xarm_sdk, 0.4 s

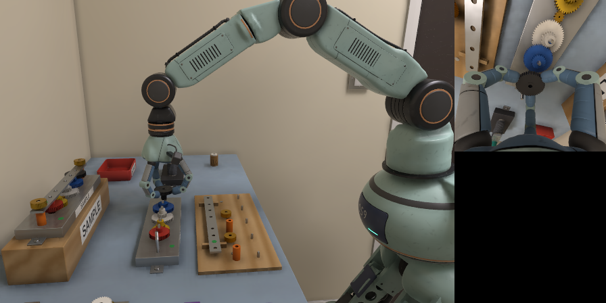R 603 23 905, 1 0 -100, 100 -6 1, 38, tips 0 -27 132, 23 13 132, -24 14 132. Base. Camera 507 792 1236, -7 -96 -28, -100 7 1
arm.set_servo_cartesian([602.7, 22.8, 905.2, 179.7, -0.3, 86.4])
arm.set_gripper_position(226)
arm.move_thumb(0.0, -26.6, 132.3)
arm.move_index(23.1, 13.3, 132.0)
arm.move_middle(-23.6, 14.1, 132.0)
base.move(0.0, 0.0, 0.0)

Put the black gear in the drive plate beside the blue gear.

arm.set_servo_cartesian([602.6, 22.8, 894.4, 179.7, -0.3, 86.4])
arm.set_gripper_position(138)
arm.move_thumb(0.0, -21.7, 129.7)
arm.move_index(16.3, 9.2, 128.4)
arm.move_middle(-16.8, 9.8, 128.3)
